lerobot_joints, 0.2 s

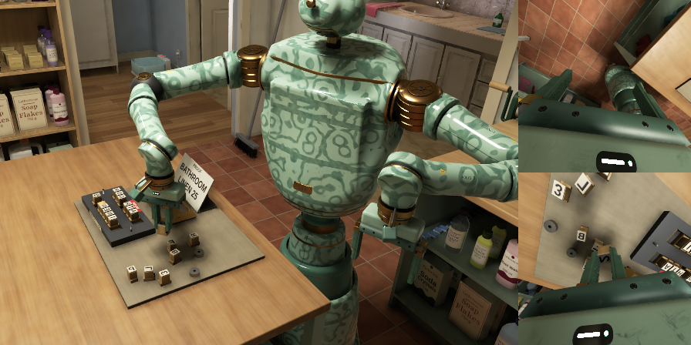R joints 84 43 -92 98 109 -98 67, 485 -214 97, 0 0 -100, 32 -95 0, 20. L joints 77 70 -70 121 123 -116 89, 396 322 182, 0 0 -100, 0 -100 0, 110. Torso joints 348. Base. Camera 1166 506 799, -73 -47 -49, -56 83 4
{"right_j1.pos": 84.3, "right_j2.pos": 43.0, "right_j3.pos": -92.0, "right_j4.pos": 98.3, "right_j5.pos": 109.3, "right_j6.pos": -97.5, "right_j7.pos": 67.1, "right_grip.pos": 18, "left_j1.pos": 76.6, "left_j2.pos": 69.7, "left_j3.pos": -70.5, "left_j4.pos": 121.4, "left_j5.pos": 123.2, "left_j6.pos": -115.6, "left_j7.pos": 88.8, "left_grip.pos": 100, "t1.pos": 348.3, "forward.pos": 0.0, "left.pos": 0.0, "turn_left.pos": 0.0}

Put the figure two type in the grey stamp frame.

{"right_j1.pos": 85.2, "right_j2.pos": 50.1, "right_j3.pos": -93.4, "right_j4.pos": 99.1, "right_j5.pos": 109.5, "right_j6.pos": -95.1, "right_j7.pos": 84.0, "right_grip.pos": 8, "left_j1.pos": 76.6, "left_j2.pos": 69.7, "left_j3.pos": -70.5, "left_j4.pos": 121.4, "left_j5.pos": 123.2, "left_j6.pos": -115.7, "left_j7.pos": 88.8, "left_grip.pos": 100, "t1.pos": 348.3, "forward.pos": 0.0, "left.pos": -0.1, "turn_left.pos": 0.0}
